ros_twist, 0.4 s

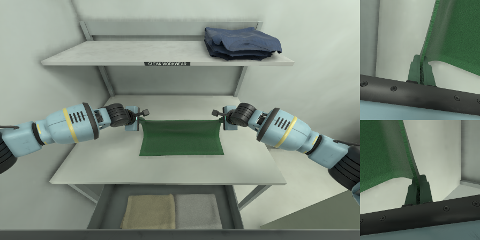R 646 -224 939, 66 8 -75, 75 1 66, 3. L 641 203 941, 65 -17 -74, -76 -1 -66, 3. Base. Head 0 43. Camera 136 0 1416, 73 0 -68, 0 -100 0

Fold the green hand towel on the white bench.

right_twist: {linear: {x: -0.050, y: -0.007, z: -0.046}, angular: {x: 0.00, y: -0.05, z: 0.05}}
right_gripper: {position: 0.000}
left_twist: {linear: {x: -0.063, y: -0.005, z: -0.045}, angular: {x: 0.02, y: -0.04, z: 0.05}}
left_gripper: {position: 0.003}
cmd_vel: {linear: {x: 0.000, y: 0.000}, angular: {z: 0.000}}
head: {pan: 0.00, tilt: 0.00}
